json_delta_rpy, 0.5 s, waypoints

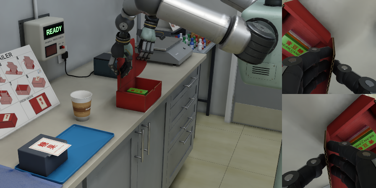R 653 -187 1082, 16 20 -97, -79 61 -1, 0, tips 0 -10 145, 23 6 146, 0 7 146, -23 8 146. L 640 65 1080, 19 -17 -97, 69 72 1, 0, tips 0 10 145, 23 -5 146, 0 -6 147, -23 -8 147. Base. Camera -88 1413 1598, 39 -84 -37, -90 -43 2

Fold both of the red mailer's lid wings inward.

{"right": {"position": {"x": -11.7, "y": 11.8, "z": -0.1}, "rotation": {"roll": 0.7, "pitch": -0.7, "yaw": -21.0}, "thumb": {"thumb_x": 0.0, "thumb_y": 10.6, "thumb_z": -4.9}, "index": {"index_x": 0.0, "index_y": -2.4, "index_z": -1.1}, "middle": {"middle_x": 0.0, "middle_y": -5.8, "middle_z": -2.7}, "ring": {"ring_x": 0.0, "ring_y": -6.2, "ring_z": -2.2}}, "left": {"position": {"x": -9.3, "y": -13.7, "z": -0.3}, "rotation": {"roll": -0.5, "pitch": -1.0, "yaw": 21.4}, "thumb": {"thumb_x": 0.0, "thumb_y": -9.8, "thumb_z": -4.8}, "index": {"index_x": 0.0, "index_y": 4.3, "index_z": -2.4}, "middle": {"middle_x": 0.0, "middle_y": 5.5, "middle_z": -2.1}, "ring": {"ring_x": 0.0, "ring_y": 6.5, "ring_z": -2.4}}}
